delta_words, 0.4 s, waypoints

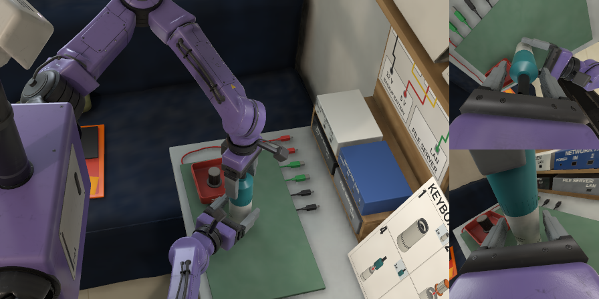R 48 1240 914, 56 19 81, 82 0 -57, 74. L 47 1137 910, 0 100 0, -53 0 -85, 70. Camera 1314, 1 75 66, 100 -1 0

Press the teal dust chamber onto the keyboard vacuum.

R left 15 up 5 near 23 ccw 1 open 12 L up 33 tipaway 0 open 17
